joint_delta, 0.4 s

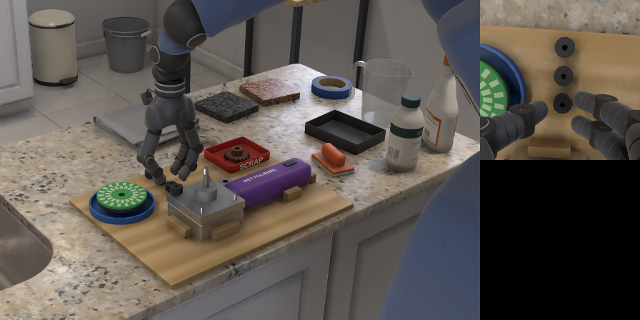R joints 132 7 -137 96 -45 38 -93, 799 3 974, 0 1 -100, -2 -100 -1, 27, tips 0 -25 177, 15 24 178, -15 24 178. Torso joints 567. Base. Camera -369 880 1784, 65 -60 -47, -66 -75 4

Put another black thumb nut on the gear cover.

R467517535502456464489501t500500500i500500500m500500500 T499 B500500500
